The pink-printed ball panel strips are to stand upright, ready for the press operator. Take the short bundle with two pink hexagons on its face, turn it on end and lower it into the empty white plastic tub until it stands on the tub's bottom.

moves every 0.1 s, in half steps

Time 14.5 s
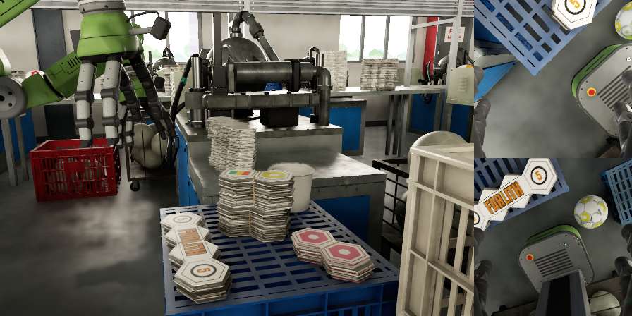C513 R461518384510599506482508402126t518426647i518574647m482574647r482426647e386488371 L444540479519597486447499415126t518574647i518426647m482426647r482574647e366513469

R498498499 L498498499
R516494509500504500500t500506500i500494500m500494500r500506500 L497498510500496500500
R544484527500512500500t500512500i500489500m500489500r500511500 L495496523501492498500
R569476541501518498500t500511500i500489500m500489500r500511500 L494494538501488498500
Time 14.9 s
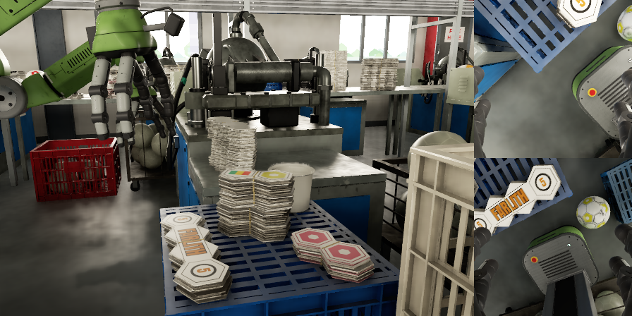C513 R467516387510599506477508403114t518435647i518565647m482565647r482435647e391487372 L444540482521597487450499413126t518574647i518426647m482426647r482574647e366513469

R578472546503522499500t500503501i500494502m500494502r500506502 L492492544501484498500
R584472548503524499500t500513502i500479503m500479503r500521503 L491492548501484496500
R585470548503526497500t500499499i500499499m500499499r500501499e588478528 L486490550503482497500
R587468551503526497500t500499499e585468529 L484490551503482497500
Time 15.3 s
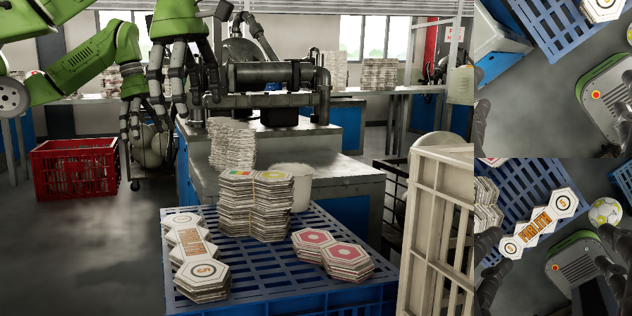C513 R485510397510599505460509409097t518441648i518554649m482554649r482446649e409483377 L442538493524597491461501408126t518574647i518426647m482426647r482574647e365513469

R588468553501524496500t500502500i500497499m500497499r500503499e580456532 L482490549501482498500e497500501
R591468552501524496500t500500499i500504499m500504499r500496499e581456534 L482492549501482498500
R591470552504526495500t500499499e583462535 L483492547503482499500
R591470552504526495500 L482492543503484499500
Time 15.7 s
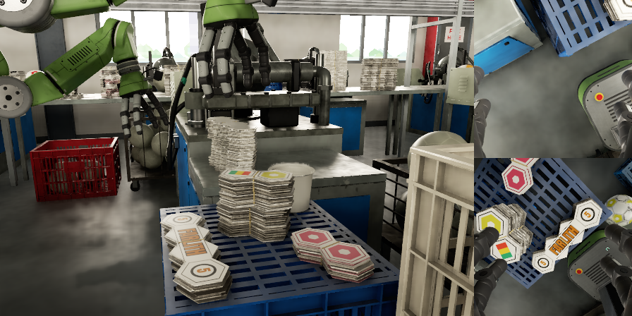C513 R504505408512599504444510418103t518440647i518559647m482559647r482441647e427473384 L438536503526596494474502404126t518574647i518426647m482426647r482574647e365513470

R589470551504526495500 L482492536503486499500
R587472549502526494500 L486494525503492499500
R584474548502524494500
R580476546504524495500
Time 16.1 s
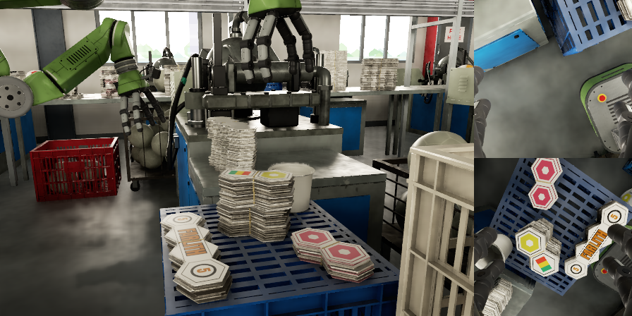C513 R523499419513599502430510429106t518439646i518560647m482560647r482440647e444464392 L436536508527596497479503402126t518574647i518426647m482426647r482574647e365513470

R577480543504526495500
R569484539503522497500 L498498499
R564486537503518497500
R545488525502512494500
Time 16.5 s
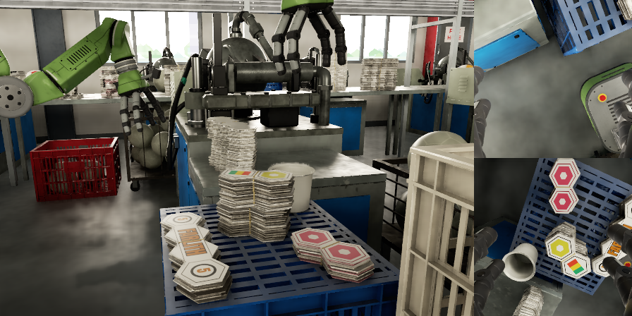C513 R537496428513599501420511441106t518439646i518560647m482560647r482440647e457450399 L436536508527596497478503402126t518574647i518426647m482426647r482574647e365513470

R520494510502506494500
hold
hold
R497498497
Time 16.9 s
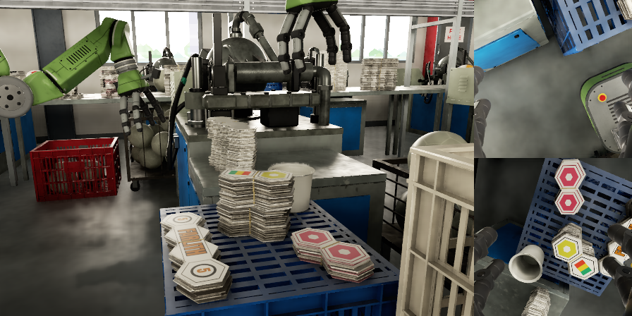C513 R539496428515599501419513442106t518439646i518560647m482560647r482440647e458448400 L436536508527596497478503402126t518574647i518426647m482426647r482574647e365513470

hold
hold
R498502499e504506501 L499504497e500504500
R498510499e504514501 L499510497e500512500
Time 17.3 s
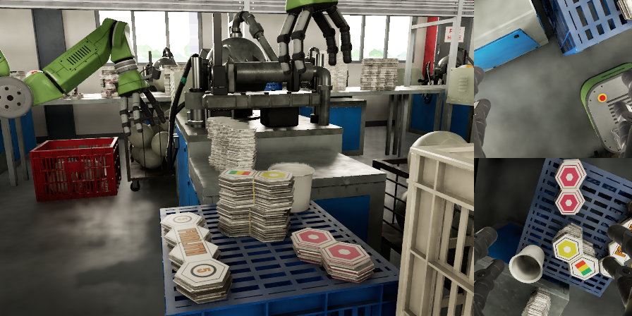C513 R539497428515599501420513442106t518439646i518560647m482560647r482440647e458449400 L436536508527596497478503402126t518574647i518426647m482426647r482574647e365513470

R497520497e502520501 L498520499e502522501
R497528497e502526501 L498528499e502530501
R497536497e502534501 L498536499e500536500
R496542499e502538501 L498542499e500540500
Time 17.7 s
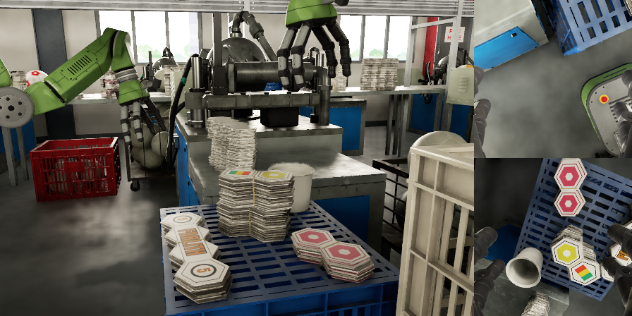C513 R539504428515599501420513442106t518439646i518560647m482560647r482440647e458455400 L436543508527596497478503402126t518574647i518426647m482426647r482574647e364519470

R496546499e502542501 L498546499500498500500e498542499
R496544499e502542501 L499544497e500542500
R499538497e502538501 L499540497e502542501
R499540497e502540501 L498540499e502544501
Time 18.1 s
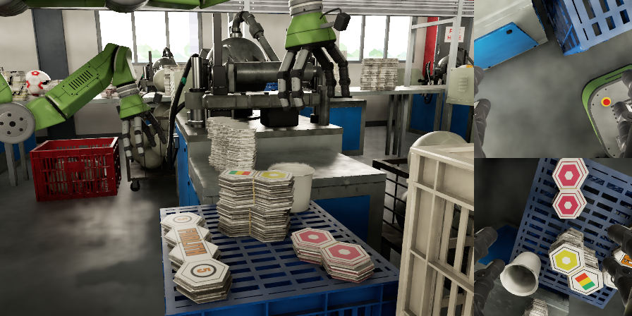C513 R539513428515599501420513442106t518439646i518560647m482560647r482440647e458464400 L436553508527596497479503402126t518574647i518426647m482426647r482574647e364528469

R497542497e502540501 L500542500e502544501
R496542499e502542501 L500542500e502544501
R496540499e502540501 L498542499e502542501
R496538499e502538501 L498538499e502542501
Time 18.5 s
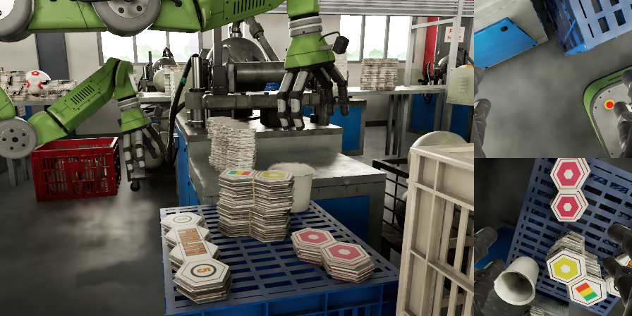C513 R539523428515599501420513442106t518439646i518560647m482560647r482440647e458473400 L436562508527596497479503402126t518574647i518426647m482426647r482574647e364537469

R496538499e502538501 L499536497e502542501
R499540497e502540501 L499540497e502542501
R499540497e502540501 L498542499e502542501
R498538499e502538501 L498538499e502542501
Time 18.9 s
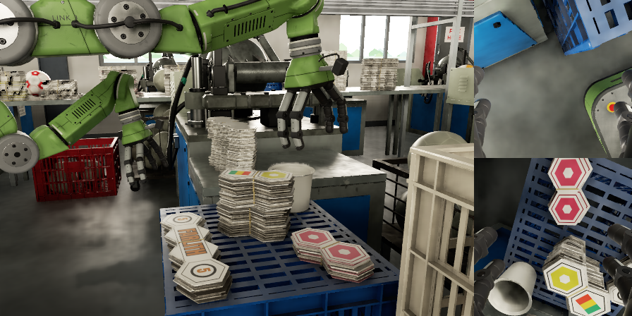C513 R539531428515599501420513442106t518439646i518560647m482560647r482440647e458482400 L436571508527596497479503402126t518574647i518426647m482426647r482574647e364546469

R496540499e502540501 L500540500e502542501
R496542499e502540501 L498542499e502542501
R497538497e502538501 L498540499e502542501
R497540497e502540501 L498540499e502542501
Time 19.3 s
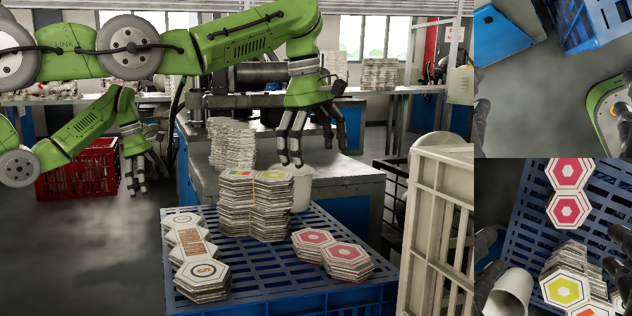C513 R539540428515599501420513442106t518439646i518560647m482560647r482440647e458491400 L436580508527596497479503402126t518574647i518426647m482426647r482574647e364555469

R497540497e502540501 L500538500e502542501
R498538499e502538501 L501538498e502540501
R498538499e502538501 L499538497e502540501
R496540499e502540501 L498542499e500542500
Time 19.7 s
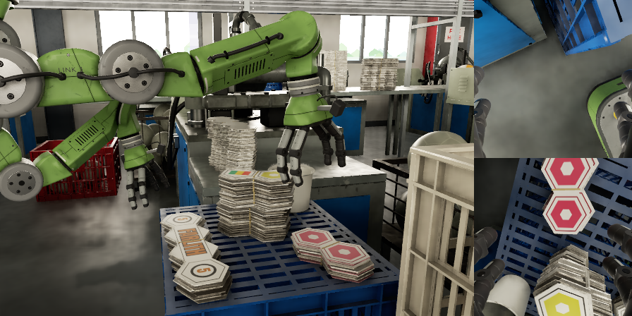C513 R539549428515599501420513442106t518439646i518560647m482560647r482440647e458500400 L436589508527596497479503402126t518574647i518426647m482426647r482574647e364563470

R496540499e502540501 L498540499e502542501
R498538499e502538501 L498538499e502542501
R498540499e502540501 L498540499e502542501
R499540497e502540501 L500540500e502542501
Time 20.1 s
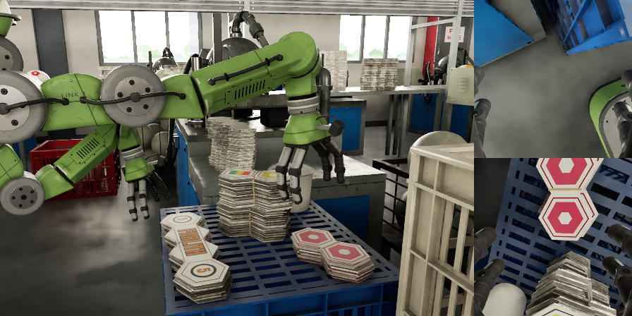C513 R539558428515599501420513442106t518439646i518560647m482560647r482440647e458509400 L436597508527596497479503402126t518574647i518426647m482426647r482574647e364572470

R497538497e502540501 L500540500e502542501
R499538497e502540501 L500540500e502540501
R498540499e502538501 L498538499e500540500
R498536499e502536501 L499536497e502540501
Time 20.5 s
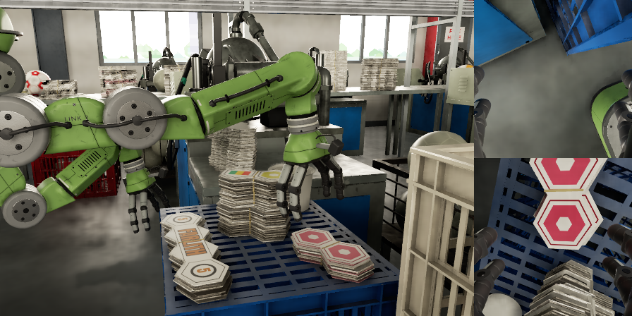C513 R539566428515599501420513442106t518439646i518560647m482560647r482440647e458517400 L436606508527596497479503402126t518574647i518426647m482426647r482574647e364581470

R496530499e502534501 L499530497e503538503
R496522499e502528501 L498522499e505532504
R498514499e502516501 L500514500e503520503
L500506500e502508501
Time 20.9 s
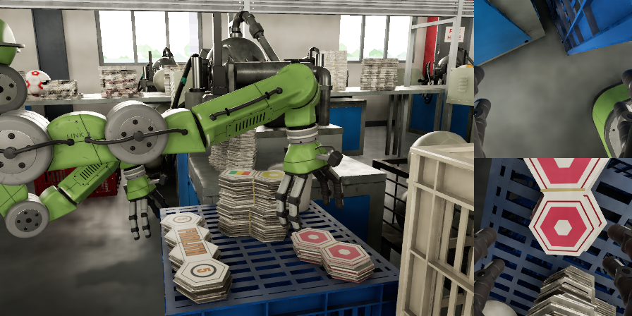C513 R539571428515599501420513442106t518439646i518560647m482560647r482440647e459523400 L436610508527596497479503402126t518574647i518426647m482426647r482574647e365587470

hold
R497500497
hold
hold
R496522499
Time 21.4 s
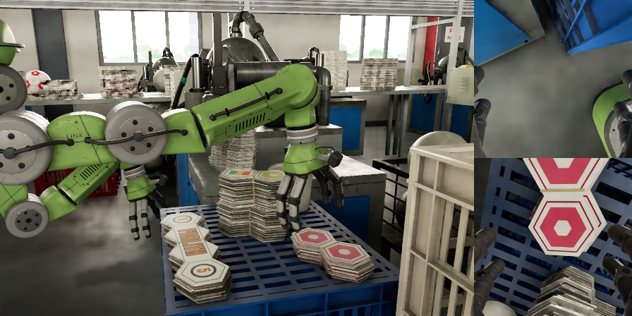C513 R539571428515599501420513442106t518439646i518560647m482560647r482440647e459524400 L436610508527596497479503402126t518574647i518426647m482426647r482574647e365588470

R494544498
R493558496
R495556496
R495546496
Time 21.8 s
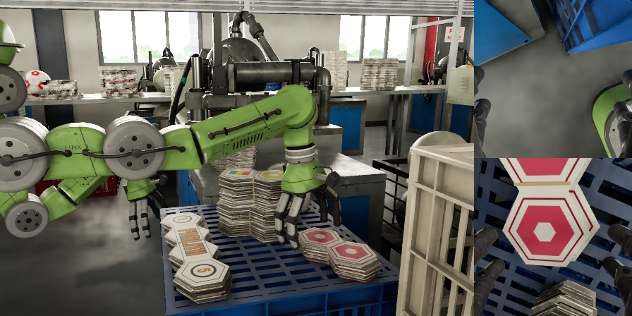C513 R538582428515599501419513442106t518439646i518560647m482560647r482440647e457531399 L436611508527596497479503402126t518574647i518426647m482426647r482574647e365588470

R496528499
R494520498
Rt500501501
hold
